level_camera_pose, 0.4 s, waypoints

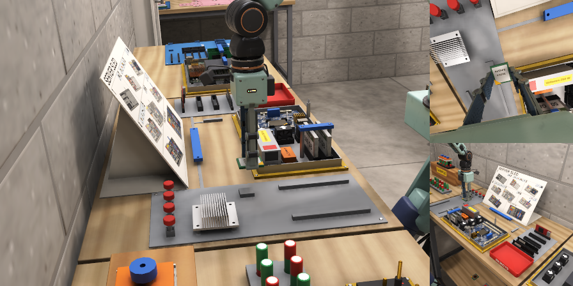R 47 434 933, -1 100 -1, -10 1 100, 43. Base. Camera 511, -2 40 92, 100 6 0
R512608483499600499490501600043 B500500500

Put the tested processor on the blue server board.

R523602521499600500490500599034
